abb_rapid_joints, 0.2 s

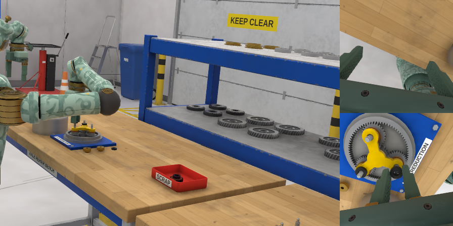R joints 111 37 -74 113 -128 133 99, 472 -140 96, 0 1 -100, -94 -35 0, 21. L joints 147 56 -107 94 164 -135 88, 510 337 198, 0 1 -100, 0 -100 -1, 110. Torso joints 177. Base. Camera -782 -1636 537, 76 62 -19, 64 -76 9
T_ROB_R: MoveAbsJ [111.0,36.7,-74.2,112.8,-127.9,132.9,98.6], vmax, fine, tool0;
T_ROB_R: g_MoveTo 20.5;
T_ROB_L: MoveAbsJ [147.1,55.7,-106.6,93.7,163.7,-134.9,88.3], vmax, fine, tool0;
T_ROB_L: g_MoveTo 110.0;
Set_torso [177.2];
Set_base [0.0,0.0,0.0];

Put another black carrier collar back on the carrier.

T_ROB_R: MoveAbsJ [109.4,37.1,-74.5,113.6,-128.6,131.7,99.5], vmax, fine, tool0;
T_ROB_R: g_MoveTo 0.2;
